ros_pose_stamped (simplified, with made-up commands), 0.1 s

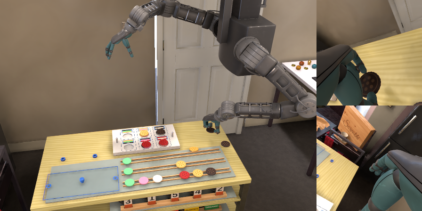R 636 -9 488, 0 0 -100, 100 0 0, 96, tips 15 -12 123, 21 106 124, 4 106 125, -13 107 122. L 176 166 81, 0 0 -100, -50 87 1, 27, tips 16 -19 107, 16 -77 108, 6 -43 66, -10 -41 59. Base. Camera 674 1425 1095, -13 -83 -54, -99 16 -1
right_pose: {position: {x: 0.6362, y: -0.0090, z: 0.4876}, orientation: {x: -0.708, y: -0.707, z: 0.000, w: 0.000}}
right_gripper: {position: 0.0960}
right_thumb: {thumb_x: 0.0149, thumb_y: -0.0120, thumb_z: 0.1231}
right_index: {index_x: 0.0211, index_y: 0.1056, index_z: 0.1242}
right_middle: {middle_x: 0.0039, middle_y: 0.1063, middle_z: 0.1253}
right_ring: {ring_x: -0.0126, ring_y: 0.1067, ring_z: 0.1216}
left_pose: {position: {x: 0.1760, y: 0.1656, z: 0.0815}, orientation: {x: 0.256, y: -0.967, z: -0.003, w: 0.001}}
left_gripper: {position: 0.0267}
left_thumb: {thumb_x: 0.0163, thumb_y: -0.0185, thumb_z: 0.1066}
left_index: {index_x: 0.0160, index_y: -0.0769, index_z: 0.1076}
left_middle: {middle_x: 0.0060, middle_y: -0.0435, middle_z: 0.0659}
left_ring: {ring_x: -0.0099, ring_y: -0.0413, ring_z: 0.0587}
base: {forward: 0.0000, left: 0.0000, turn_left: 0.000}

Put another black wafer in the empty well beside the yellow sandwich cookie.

right_pose: {position: {x: 0.6366, y: -0.0091, z: 0.4880}, orientation: {x: -0.707, y: -0.707, z: 0.000, w: 0.000}}
left_pose: {position: {x: 0.1764, y: 0.1655, z: 0.0813}, orientation: {x: 0.256, y: -0.967, z: -0.003, w: 0.000}}
left_gripper: {position: 0.0118}
left_thumb: {thumb_x: 0.0162, thumb_y: -0.0209, thumb_z: 0.1060}
left_index: {index_x: 0.0162, index_y: -0.0731, index_z: 0.1069}
left_middle: {middle_x: 0.0060, middle_y: -0.0435, middle_z: 0.0658}
left_ring: {ring_x: -0.0099, ring_y: -0.0413, ring_z: 0.0586}
base: {forward: 0.0150, left: 0.0000, turn_left: 0.000}
